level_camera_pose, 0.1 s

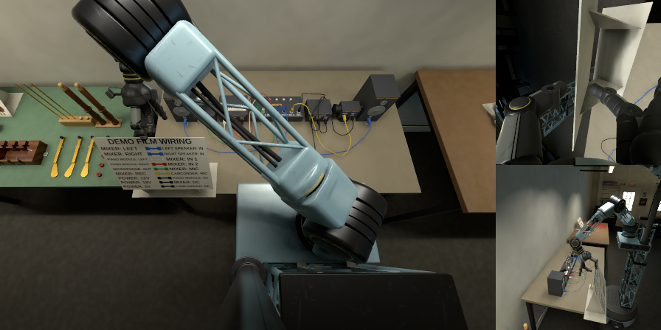R -375 726 416, -1 79 -61, -1 61 79, 35, tips 0 -30 176, 30 124 157, 0 28 178, -30 125 157. Base. Head 0 69. Camera 1104, 0 93 36, 100 0 0
R406682354499579439499561579035t500500500i500500500m500500500r500500500 B500500500 E500500

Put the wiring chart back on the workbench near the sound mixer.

R406687350499579439499561579029t500502500i500500499m500499500r500500501 E500499
